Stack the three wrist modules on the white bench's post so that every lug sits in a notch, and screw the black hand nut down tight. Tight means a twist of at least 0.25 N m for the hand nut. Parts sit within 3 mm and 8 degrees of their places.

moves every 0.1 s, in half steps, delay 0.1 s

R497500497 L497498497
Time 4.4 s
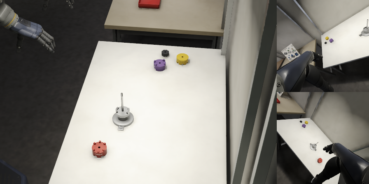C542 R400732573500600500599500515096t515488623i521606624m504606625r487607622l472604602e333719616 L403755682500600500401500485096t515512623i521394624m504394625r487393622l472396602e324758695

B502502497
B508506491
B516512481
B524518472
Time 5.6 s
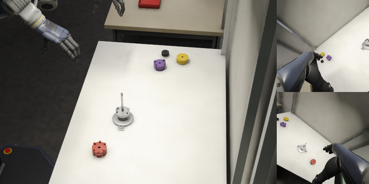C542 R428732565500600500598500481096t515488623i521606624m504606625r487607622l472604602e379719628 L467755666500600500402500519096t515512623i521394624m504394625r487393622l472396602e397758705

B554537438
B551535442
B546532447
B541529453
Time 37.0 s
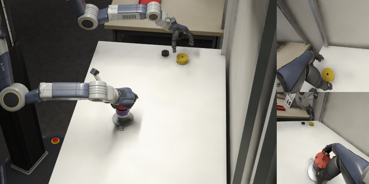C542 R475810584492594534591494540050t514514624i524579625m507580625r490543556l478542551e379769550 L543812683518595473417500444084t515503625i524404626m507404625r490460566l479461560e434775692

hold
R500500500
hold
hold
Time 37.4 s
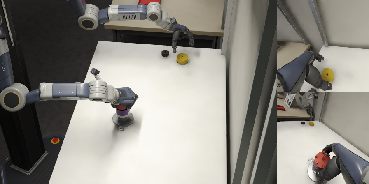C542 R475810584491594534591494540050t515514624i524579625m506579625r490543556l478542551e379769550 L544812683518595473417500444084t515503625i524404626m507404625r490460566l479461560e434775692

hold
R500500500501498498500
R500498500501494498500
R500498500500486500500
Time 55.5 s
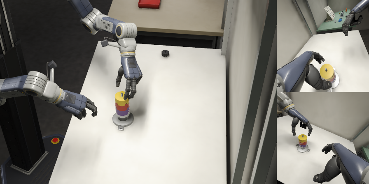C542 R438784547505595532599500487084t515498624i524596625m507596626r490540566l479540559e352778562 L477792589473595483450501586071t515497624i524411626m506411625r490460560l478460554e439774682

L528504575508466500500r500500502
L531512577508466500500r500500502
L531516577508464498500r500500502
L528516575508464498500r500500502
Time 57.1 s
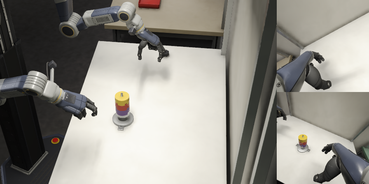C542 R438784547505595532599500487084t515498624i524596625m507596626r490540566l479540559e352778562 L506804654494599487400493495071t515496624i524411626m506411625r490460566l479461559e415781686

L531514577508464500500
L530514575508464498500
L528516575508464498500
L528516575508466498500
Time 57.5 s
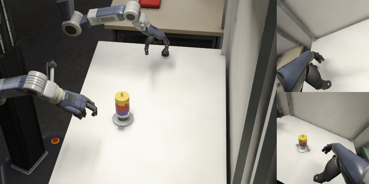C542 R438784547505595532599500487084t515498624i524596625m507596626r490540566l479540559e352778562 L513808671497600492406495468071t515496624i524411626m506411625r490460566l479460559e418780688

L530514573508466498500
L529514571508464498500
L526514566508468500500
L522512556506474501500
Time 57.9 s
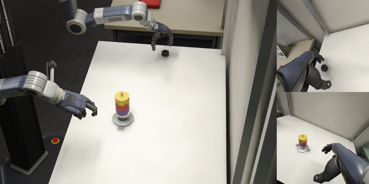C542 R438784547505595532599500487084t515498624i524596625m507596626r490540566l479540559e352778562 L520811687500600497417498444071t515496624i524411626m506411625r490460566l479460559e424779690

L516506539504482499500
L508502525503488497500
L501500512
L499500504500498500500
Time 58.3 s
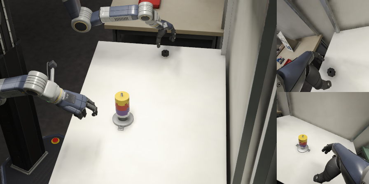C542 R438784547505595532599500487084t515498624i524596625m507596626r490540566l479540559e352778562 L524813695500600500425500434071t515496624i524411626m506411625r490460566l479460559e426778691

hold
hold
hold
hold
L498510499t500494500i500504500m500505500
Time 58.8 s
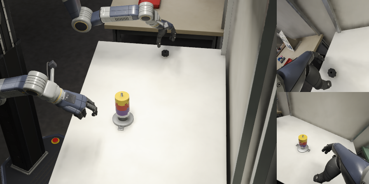C542 R438784547505595532599500487084t515498624i524596625m507596626r490540566l479540559e352778562 L524813695500600500425500434071t515496624i524411626m506411625r490460566l479460559e427778691

L496524499
L496540499502500500500i500504500m500505500e495502503
L498548500t500495500i500504500m500505500
L498546500t500495500i500504500m500505500
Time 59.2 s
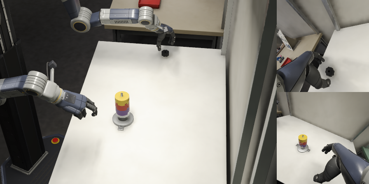C542 R438784547505595532599500487084t515498624i524596625m507596626r490540566l479540559e352778562 L523821695500600500425500433059t515490624i524415626m506417625r490460566l479460559e426778691

L498540499i500504500m500505500
L498530500t500496500i500505500m500505500
L498522500t500496500i500505500m500505500
L498512500t500496500i500505500m500505500
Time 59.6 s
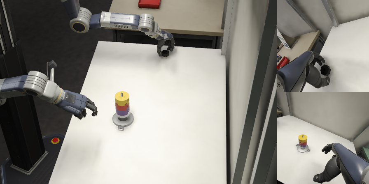C542 R438784547505595532599500487084t515498624i524596625m507596626r490540566l479540559e352778562 L523829695500600500425500434048t515485624i524421626m506423625r490460566l479461559e425778690

Lt500496500i500505500m500505500
Lt500496500i500506500m500505500
Lt500496500i500506500m500505500
Lt500496500i500506500m500505500
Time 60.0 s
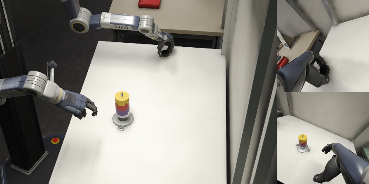C542 R438784547505595532599500487084t515498624i524596625m507596626r490540566l479540559e352778562 L523829695500600500425500434037t515480624i524428626m506429625r490460566l479460559e425779690

Lt500496500i500506500m500505500
Lt500501500i500506500m501500500
Lt500497499i500502499m500501499
Lt500491499i499503499m500503499r500500499l500500499
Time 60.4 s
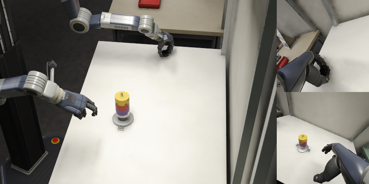C542 R438784547505595532599500487084t515498624i524596625m507596626r490540566l479540559e352778562 L523829695500600500425500434034t515481624i524433626m507431625r490460566l479460559e425779690

Lt501485497i499505498m500506498r500500497l500500497
L498496500t501490499i499504499m500504499
L498484500t501490498i499505498m500505498r500500497
L498468499500502500500r500500497l501499498
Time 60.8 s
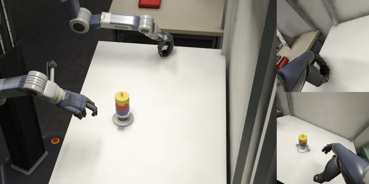C542 R438784547505595532599500487084t515498624i524596625m507596626r490540566l479540559e352778562 L523828695500600500425500434031t515478624i524432625m506432625r490460563l479460557e425779690

L492452485500508500500i499505499l501499498
L482442467500514500500r500500497l501499498
L472442443500522500500t501489498r500499497l500500498
L466448426500526500500t501488498i500506499l500500498
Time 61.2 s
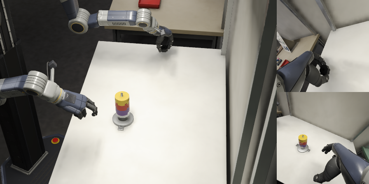C542 R438784547505595532599500487084t515498624i524596625m507596626r490540566l479540559e352778562 L520817688500600500419501442031t515478624i523432625m506432625r490460559l479459554e422779689

L462454419500528500500t501487497i500507498m500506498r500499497l500500498
L461460415500528502500t501486497i499507498l500499498
L462466412500530502500r500499498
L461468413498530500500
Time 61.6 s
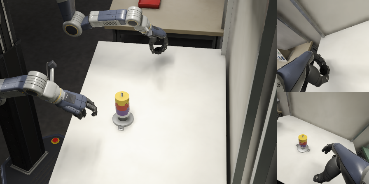C542 R438784547505595532599500487084t515498624i524596625m507596626r490540566l479540559e352778562 L512808669500600501408501461031t515478624i524432625m507432625r490459557l478459552e417781686

L461468413498530500500r499498499
L461470413500528500500e502498501
L461470413500530500500
L461468415498530500500
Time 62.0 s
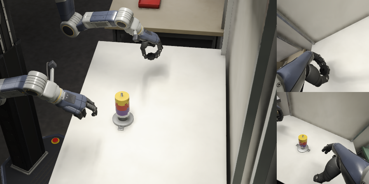C542 R438784547505595532599500487084t515498624i524596625m507596626r490540566l479540559e352778562 L503801650501600501402501482031t515478624i524432625m507432625r490457556l478458551e416781685

L461468413499530502500
L461468413500528500500
L461470413500528500500
L461470413498530500500
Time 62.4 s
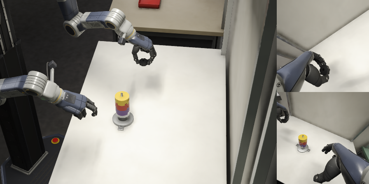C542 R438784547505595532599500487084t515498624i524596625m507596626r490540566l479540559e352778562 L495794630501600501400500504031t515478624i524432625m507432625r490457556l478458551e422780684

L461468413498530500500e553486491
L461470413498528500500e560482486
L461474413500528500500
L460480411500528500500
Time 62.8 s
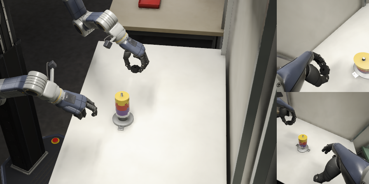C542 R438784547505595532599500487084t515498624i524596625m507596626r490540566l479540559e352778562 L486788611501600500404500526031t515478624i524432625m507432625r490457556l478458551e434776680

L460486411498526500500
L459494413499524502500
L463504423498520500500
L471512437498514500500
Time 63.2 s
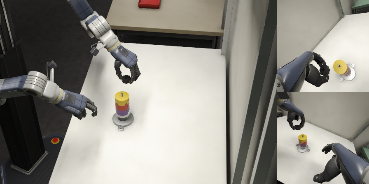C542 R438784547505595532599500487084t515498624i524596625m507596626r490540566l479540559e352778562 L477787592500600500410500543031t515478624i524432625m507432625r490457556l478458551e442772672

L479512456498508500500e516488480
L488508474500506500500
L493504489
hold
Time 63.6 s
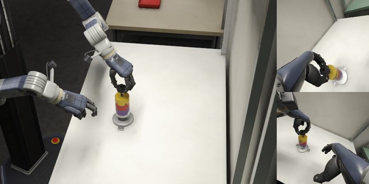C542 R438784547505595532599500487084t515498624i524596625m507596626r490540566l479540559e352778562 L474790584500600501412499548031t515478624i524432625m507432625r490457556l478458551e444771668

hold
hold
L499500502498500499500
L501502504
L501504504
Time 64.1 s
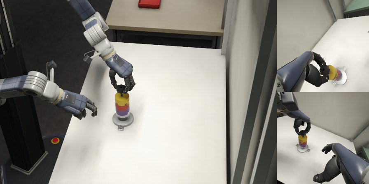C542 R438784547505595532599500487084t515498624i524596625m507596626r490540566l479540559e352778562 L474790584500600500412500548031t515478624i524432625m507432625r490457556l478458551e443771669

L501504504
L501506504
L501508504
L499510502
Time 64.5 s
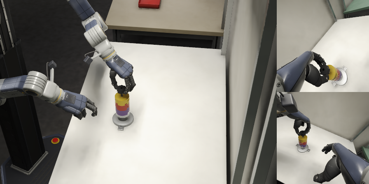C542 R438784547505595532599500487084t515498624i524596625m507596626r490540566l479540559e352778562 L475791585500600500412500548031t515478624i524432625m507432625r490457556l478458551e442772670

L499510502
L499510502
L499510502t502486497m499507498
L499508502
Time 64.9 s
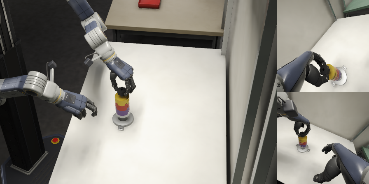C542 R438784547505595532599500487084t515498624i524596625m507596626r490540566l479540559e352778562 L475794585500600500412500548031t515478624i524432625m507432625r490457556l478458551e441772670

hold
L499500502
hold
R499498502
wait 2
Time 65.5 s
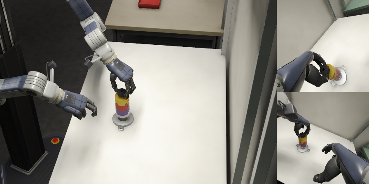C542 R438784547505595532599500487084t515498624i524596625m507596626r490540566l479540559e352778562 L475795585500600500412500548031t516478624i524432625m506432625r490457556l478458551e441772671

L499500502498516500500
L499500502500540500500
L499500502500564500500
L499500502500584500500
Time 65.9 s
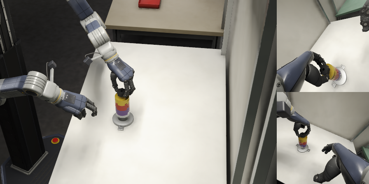C542 R438784547505595532599500487084t515498624i524596625m507596626r490540566l479540559e352778562 L475795585500600500429500570031t517478624i523432625m505433625r490457556l478458551e441773675

L499500502498582499500t499487497e526486533
L499500502498566499500
L499500502500540500500
L499500502500516500500
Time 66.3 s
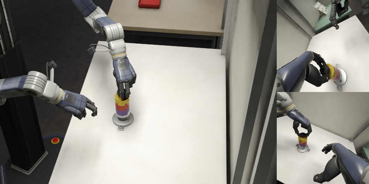C542 R438784547505595532599500487084t515498624i524596625m507596626r490540566l479540559e352778562 L475795585501600499470501595031t517477624i523431625m505432625r490457556l478458551e446770680

hold
hold
L499500502502500501500t499491498i500505499m501504499
L500500500507500502500t500498500i500501500m500501500
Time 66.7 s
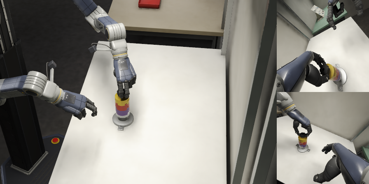C542 R438784547505595532599500487084t515498624i524596625m507596626r490540566l479540559e352778562 L475795585500600500471500596031t516477624i524431625m506432625r490457556l478458551e446770680

L499502496509500504500t500501500i500499500m500499500
L501504494511500503500t500502500i500497500m499498500
L500506492514500505500t500503500i500496500m500496500
L505504488514500505500t500504500i500494500m500493500r500500501l500500501
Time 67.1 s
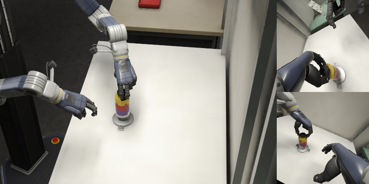C542 R438784547505595532599500487084t515498624i524596625m507596626r490540566l479540559e352778562 L475796584497600509471491595037t516482624i524429625m505430625r490457556l478458551e451766675

L524500480509496502500t499511500i500488500m500486500r500502504
L541498472502490500500t499511499i500489500m501488500r500501503l501502505
L539498464498488499500t497506499r500502506l500501504
L525498457498488499500t497498500r500501505
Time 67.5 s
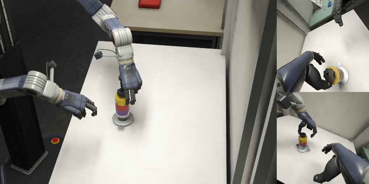C542 R438784547505595532599500487084t515498624i524596625m507596626r490540566l479540559e352778562 L481796578495599513466486593068t514499624i524417625m506417625r490459560l478460555e456762669

L497496455498488499500t500495500r500500504l500500502
L472496461500486500500t505494500r500500502
L455498484500486500500t508495501r500500502l500500502
L446496505498486500500t514495502r500500502l500500502
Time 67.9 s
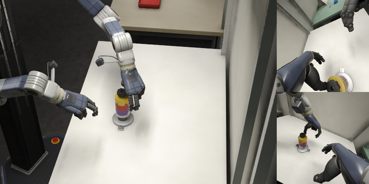C542 R438784547504595532599500487084t515498624i524596625m507596626r490540566l479540559e352778562 L480796571495599512458487590056t501487622i524416625m506416625r490460564l478460557e456760663

L452500530500486500500t518503502r500500502
L475504549500486500500t514513502e484522535
L509504553500486500500t506515501l501501501
L535502543500486500500t501511500
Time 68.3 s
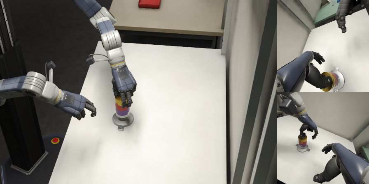C542 R437784547505595532599499487084t515498624i524596625m507596626r490540566l479540559e352778562 L475796578494599511449487585059t523490625i524416625m506416625r490460566l478460559e453765669

L548502519500488500500t498507500
L548502495500488500500t497503500
L535498473500488500500t496496500
L516496457498488500500t495490500
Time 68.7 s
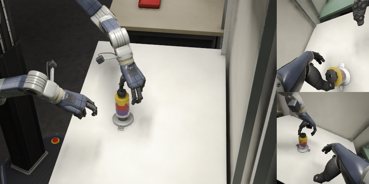C542 R438784547505595532599500487084t515498624i524596625m507596626r490540566l479540559e352778562 L484796580492599511442486580073t516504624i524416625m506416625r490460566l479461560e455763668

L491496453498488499500t500487500
L466498461498488499500t506488501
L449498484500486500500t511492501
L442500508500486500500t514499501
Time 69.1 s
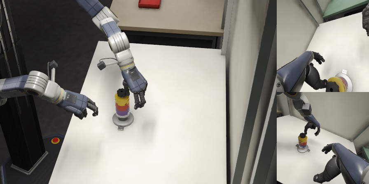C542 R438784547504595532599500487084t515498624i524596625m507596626r490540566l479540559e352778562 L482796573491599510435487575050t509481623i524416625m506416625r490460566l479461560e455762663

L457504535500486500500t512508501
L482504552500486500500t505513501
L513502553500486500500t500513501e493512530
L536502541500488500500t496511500
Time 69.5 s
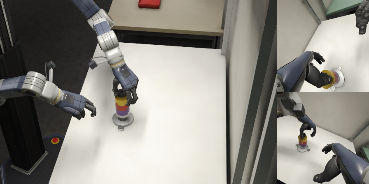C542 R437784547505595532599499487084t515498624i524596625m507596626r490540566l479540559e352778562 L477796580490599509428487568059t526490624i524416625m506416625r490460566l479461560e451766668

L549502517500488500500t495507500
L548500493500488500500t491499500
L534496469500488498500t493493500
L516496455498488499500t497488500
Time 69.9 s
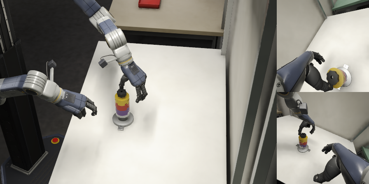C542 R438784547505595532599500487084t515498624i524596625m507596626r490540566l479540559e352778562 L486797581489599508422486561070t510501624i524416625m506416625r490460566l479461560e453764666

L487498456498488500500t504489501
L461498466498488500500t509491501
L446500488500486500500
L444502514500486500500t513504501
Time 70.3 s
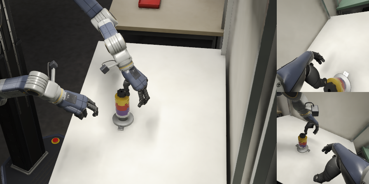C542 R438784547504595532599500487084t515498624i524596625m507596626r490540566l479540559e352778562 L483796575488599507417487554047t511479623i524416625m506416625r490460566l479461560e453763661

L460504538500486500500t509512501
L484504553500488500500t502516501
L497502540500492500500t498514501
Lt495510500
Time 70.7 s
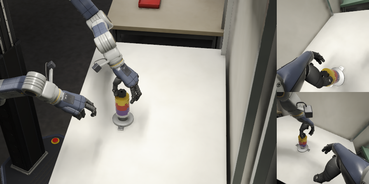C542 R437784547505595532599499487084t515498624i524596625m507596626r490540566l479540559e352778562 L478796582488599506412487547062t523493624i524416625m506416625r490460566l479461560e449767666

Lt494505500
Lt495497500
Lt496494500
hold
